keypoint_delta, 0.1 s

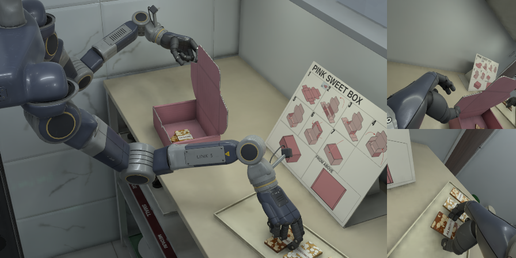R 220 965 1019, 0 100 0, 63 0 -78, 51, tips 15 14 124, 23 79 125, 7 79 125, -10 40 66, -21 39 60. L -18 803 1692, 29 42 -86, -95 0 -32, 36, tips 15 -21 124, 23 -72 125, 6 -72 125, -10 -40 67, -22 -39 59. Base. Camera 984, 0 54 84, 100 0 0

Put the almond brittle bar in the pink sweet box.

R500501500506500493494501507t500505500i500495500m500495500l500500500 L500500500505500501496500498t500500500i500501501m500500500r500500500l501500500 B500500500
